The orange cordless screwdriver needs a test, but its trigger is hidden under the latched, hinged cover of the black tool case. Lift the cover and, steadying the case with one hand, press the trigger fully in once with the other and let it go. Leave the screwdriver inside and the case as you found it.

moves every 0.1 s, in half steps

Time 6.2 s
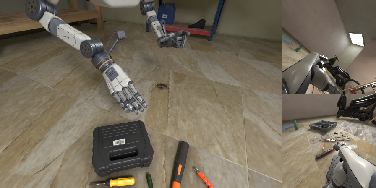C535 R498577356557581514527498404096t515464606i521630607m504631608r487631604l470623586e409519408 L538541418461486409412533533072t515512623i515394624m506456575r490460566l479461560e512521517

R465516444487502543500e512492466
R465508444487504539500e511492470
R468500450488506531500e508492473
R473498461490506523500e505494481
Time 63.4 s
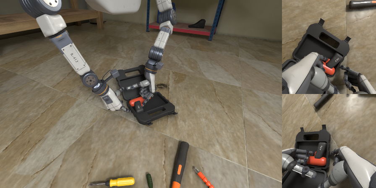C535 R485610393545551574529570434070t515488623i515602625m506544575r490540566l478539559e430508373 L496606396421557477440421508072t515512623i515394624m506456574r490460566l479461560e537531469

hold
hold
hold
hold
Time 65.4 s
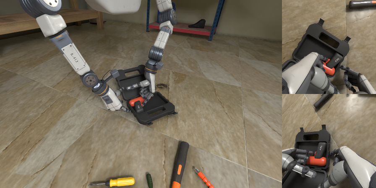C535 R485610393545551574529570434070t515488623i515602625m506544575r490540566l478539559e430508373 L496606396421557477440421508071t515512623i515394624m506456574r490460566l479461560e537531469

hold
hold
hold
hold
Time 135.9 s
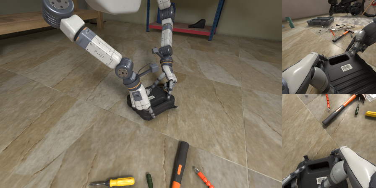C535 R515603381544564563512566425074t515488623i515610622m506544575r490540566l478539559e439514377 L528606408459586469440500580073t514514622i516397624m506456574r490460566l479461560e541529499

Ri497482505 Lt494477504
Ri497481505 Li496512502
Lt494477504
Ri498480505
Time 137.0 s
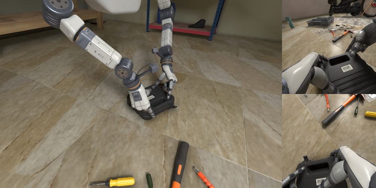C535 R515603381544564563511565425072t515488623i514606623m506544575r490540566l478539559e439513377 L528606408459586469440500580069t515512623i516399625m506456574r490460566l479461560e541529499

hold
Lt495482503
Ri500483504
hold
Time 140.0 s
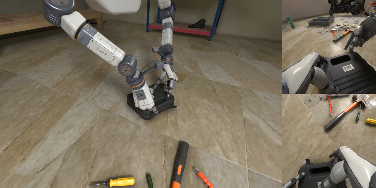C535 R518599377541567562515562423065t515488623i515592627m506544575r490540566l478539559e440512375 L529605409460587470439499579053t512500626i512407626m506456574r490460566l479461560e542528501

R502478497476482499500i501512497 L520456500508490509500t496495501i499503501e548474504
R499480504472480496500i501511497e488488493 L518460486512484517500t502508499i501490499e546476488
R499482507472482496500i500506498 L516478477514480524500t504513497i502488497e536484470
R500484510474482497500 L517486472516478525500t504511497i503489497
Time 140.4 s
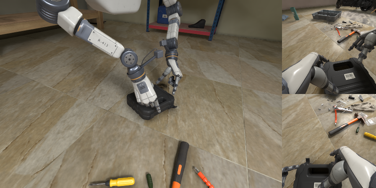C535 R518595377534578552527545415070t515488623i515602625m506544575r490540566l478539559e438509374 L533598406452583472431484570065t514508624i513398624m506456574r490460566l479461560e551524498

R498488516473480499500 L519488472517478526500t502507498
R496494525471480498500i500503499 L517488472517478526500
R496498535472480496500 L515488471517478524500i501499500
R493506548472480496500 L516492470517478524500
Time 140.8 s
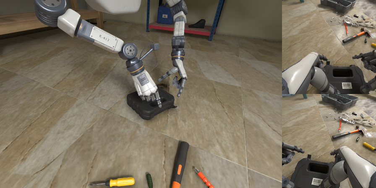C535 R517594383529587539541526412072t515488623i515605624m506544575r490540566l478539559e434512376 L536595400441577474426461555072t515512623i515394623m506456574r490460566l479461560e555522490

R491514559473482499500 L516500470516480525500
R491518569473480499500e498532532 L518512468517480526500
R491518569472480496500e500532533 L519524466516478525500
R489520573472480496500e500534538 L518542464517478524500
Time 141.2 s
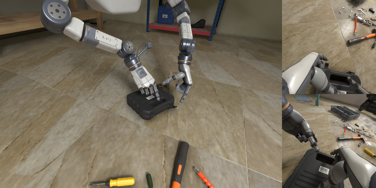C535 R515598397526594524553507416072t515488623i515605624m506544575r490540566l478539559e433519383 L540598393431567473428441537072t515512623i515394623m506456574r490460566l479461560e556522479

R491520569474482497500e502532540 L516556464515480522500
R493514553478486498500 L504552475509488515500
R496510535486490499500 L496538492503494505500
R496506518493494499500 L496520499
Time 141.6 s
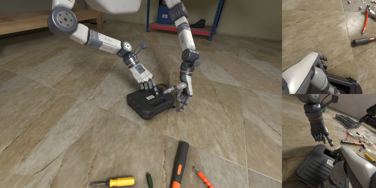C535 R514600406525596513560496420072t515488623i515605624m506544575r490540566l478539559e434524390 L540607388427562472432433528072t515512623i515394623m506456574r490460566l479461560e550524467

L499508502
hold
hold
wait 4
Rt500498499i501503499m500500502r500500501
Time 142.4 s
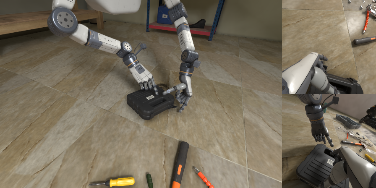C535 R513601407525596513561495421072t515488623i515605624m506544575r490540566l478539559e433525390 L540608389427563472431433528072t515512623i515394623m506456574r490460566l479461560e549524467

Rt500491496i502511495m499508519r500500510l501499504
Rt498484491i504518489m498538538r497518537l500503524
Rt500481487i505518487m498569533r496557547l495533544
Rt500485487i504514487m499576510r496582527l491575528
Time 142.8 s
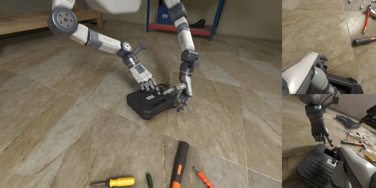C535 R513601407525596513561495421096t514472615i519621615m504581614r487559606l478544588e433525390 L540608389427563472431433528072t515512623i515394623m506456574r490460566l479461560e549524467

Rt501493493r499564503l490577500
Rt501497496r502536489l495550479
Rr502514492l500518485
Rr501507495l501506493
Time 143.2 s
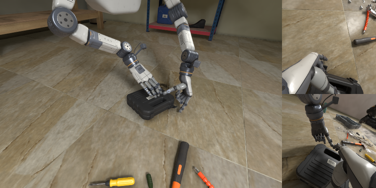C535 R513601407525596513561495421096t515464607i521629607m504629608r487626608l469621588e433525390 L540608389427563472431433528072t515512623i515394623m506456574r490460566l479461560e549524467

Ri500501500r500503498
hold
Ri500501500
Lt501500500
hold
Ri501501499
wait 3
Lt499500499
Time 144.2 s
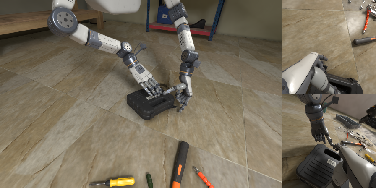C535 R513601407525596513561495421096t516464606i521630607m504630608r487631604l470623586e433525390 L540608389427563472431433528072t516512623i515394623m506456574r490460566l479461560e549524467

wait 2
Ri501500500 Lt502500500
Lt501498500
Lt501497501
Lt500497501
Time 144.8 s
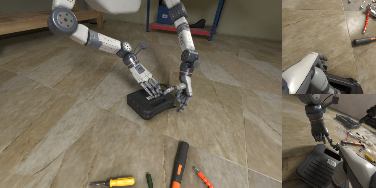C535 R513601407525596513561495421096t516464606i522630607m504630608r487631604l470623586e433525390 L540608389427563472431433528070t516510622i515394623m506456574r490460566l479461560e549524467

Lt499501501
Ri499500500 Lt499502500
Lt499502500
hold
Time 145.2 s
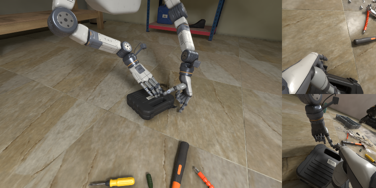C535 R513601407525596513561495421096t516464606i521630607m504630608r487631604l470623586e433525390 L540608389427563472431433528070t515510624i515394623m506456574r490460566l479461560e549524467

Lt500502499
hold
Lt500503499
hold
hold
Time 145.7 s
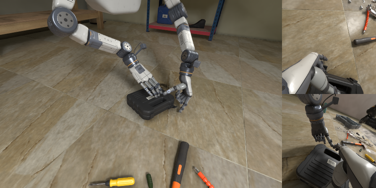C535 R513601407525596513561495421096t516464606i521630607m504630608r487631604l470623586e433525390 L540608389427563472431433528071t516511623i515394623m506456574r490460566l479461560e549524467

hold
Lt499503498
hold
Ri500499501 Lt500504498
Lt500503499
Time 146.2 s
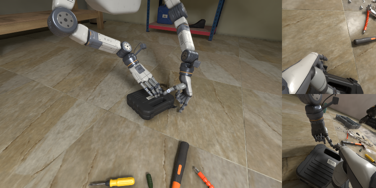C535 R513601407525596513561495421096t516464606i521630607m504630608r487631604l470623586e433525390 L540608389427563472431433528072t515513622i515394623m506456574r490460566l479461560e549524467

Lt502501500
Lt502499501
Ri500501499
R502500501t500503503i500496503m500497503r500496503l501496504 Lt501498501
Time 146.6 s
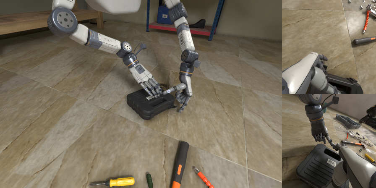C535 R513601407525596513561495421096t516464606i521629607m504630608r487631604l470623586e433525390 L540608389427563472431433528073t517514622i515394623m506456574r490460566l479461560e549524467

R503508502500502500500t500504505i500495504m500495504r500495505 Lt500499501
R505520504m500496504r500495504
R506532502500502500500t500503503i500496504m500496504r500495504l500501499 Lt498500500
R504540501500504500500t500503503m500497503
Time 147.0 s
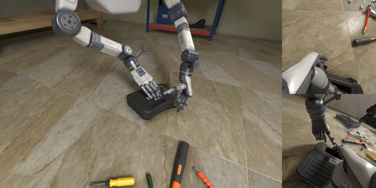C535 R514605407525596512560495420096t516468611i521624612m504625613r488625609l472617592e435526392 L540608389427563472431433528072t517513623i515394623m506456574r490460566l479461560e549524467

R502538501t500502501i500499501m500499501
R500530500t499500500i500499501m500499501
R500516500t500502500i500498501m500498500
Rt500500499i501500500m500499500
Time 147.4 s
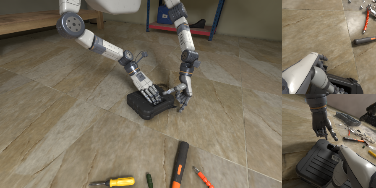C535 R515611407525596512559495419096t515470612i521621614m504622615r488623611l472618591e437528396 L540608389427563472431433528072t515513623i515394623m506456574r490460566l479461560e549524467

R500500500t500501501i500499501
Rt500504503i500497501m500499501
Rt500505503
Rt500504502i500497501m500498501
Rt500497498i500503498m500501499
Ri500504498m500502499
hold
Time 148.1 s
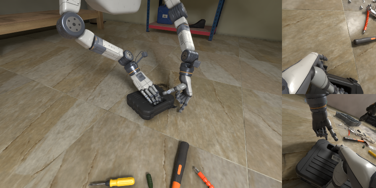C535 R514611407525596512559495419096t515471613i521622613m504622615r488623611l472618591e437529396 L540608389427563472431433528072t515513623i515394623m506456574r490460566l479461560e549524467

Ri500501500
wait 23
Rt500501501i500495503m500497503r500497503l500496504 L493502502
Rt500508505i500487508m500488508r500489508l500488510 L488504506502500501500
Rt500510506i500488508m500488508r500488508l500488509 L487504510505500504500
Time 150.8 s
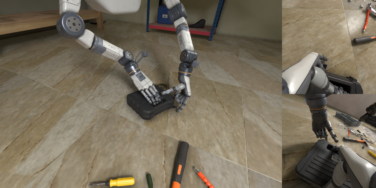C535 R515611407525596512559494419096t515475616i521616618m504616620r488616617l472612597e437528396 L538608389427562472432432527072t515513623i515394623m506456574r490460566l479461560e549524467

R499502502t500510506i500501499m500487507r500487507l500501499 L489500511505502507500
Rt500505503i500497501m500500499r500499500l500496503 L493494509507502508500
R498506506t500511504i500491503m500498499r500497501l500499501 L495486506508502509500
Rt501521506i500485506m500493500r500495502l500499501 L499482504508502509500
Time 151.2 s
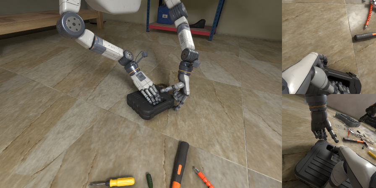C535 R515611406525596511559494420096t515479618i521615619m504614621r488614618l472612597e437528396 L536606391423559476436427524073t515513623i516394623m506456574r490460566l479461560e550524467

Rt501524506i500484505m500491501l500495503 L499480504507502511500
Rt501524506i499480506m500488503r500494502l500492505 L498480506507504511500
Rt501525506r500493502l500499501 L497482508507504511500
R498504506504500501500r500494502l500498502 L494488511507502508500
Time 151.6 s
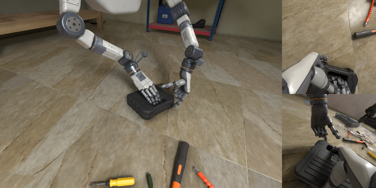C535 R515611406526596510559493420096t515480619i521613619m504612622r488612619l472611597e437529396 L536602393418555481442421521073t515513623i516394623m506456574r490460566l479461560e552522467

Ri500482506r500495501e505498494 L492494514505502507500
Rt500525506i500481506l500493505 L489498517505502504500
L488500516503500502500
R499506504r500497501l500493505 L488502516505500504500i498503501
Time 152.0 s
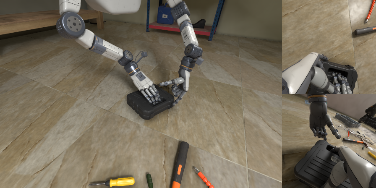C535 R515611407526596510559493420096t516480619i521614620m504612622r487612618l472610598e438528395 L534601396417553483444420520074t515513623i517391622m506456574r490460566l479461560e553522469

L489504517i497505501
Li496507502
L491506511i496509503
R499506502 L491504508505502504500i496510503
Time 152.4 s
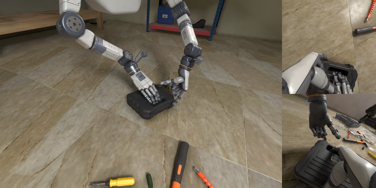C535 R515611407526596510560492420096t516480619i521613620m504612622r488612618l472610598e438528395 L534601397417553483444420520075t515513623i519389622m506456574r490460566l479461560e553523471

Li495511503
Li495512503
Li494513503
Li494513503
Rt499525506r500496501l499493504 Li494515504
Li494517504
